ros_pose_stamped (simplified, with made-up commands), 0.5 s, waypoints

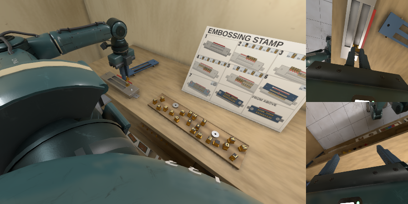R 260 -404 257, 0 0 -100, 0 100 0, 110. L 315 537 75, 0 0 -100, 98 19 0, 13. Base. Head 49 47. Camera 81 61 438, 45 52 -73, 76 -65 0
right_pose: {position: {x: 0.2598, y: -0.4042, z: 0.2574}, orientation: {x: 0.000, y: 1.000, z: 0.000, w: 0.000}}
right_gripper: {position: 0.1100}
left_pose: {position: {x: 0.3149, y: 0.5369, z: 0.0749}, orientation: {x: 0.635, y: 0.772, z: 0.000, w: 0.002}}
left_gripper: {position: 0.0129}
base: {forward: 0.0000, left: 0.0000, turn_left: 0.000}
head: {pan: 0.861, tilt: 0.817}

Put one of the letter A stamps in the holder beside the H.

right_pose: {position: {x: 0.2598, y: -0.4044, z: 0.2573}, orientation: {x: 0.000, y: 1.000, z: 0.000, w: 0.000}}
left_pose: {position: {x: 0.3060, y: 0.5603, z: 0.0649}, orientation: {x: 0.647, y: 0.762, z: 0.002, w: -0.001}}
left_gripper: {position: 0.0000}
base: {forward: -0.0001, left: 0.0001, turn_left: 0.000}
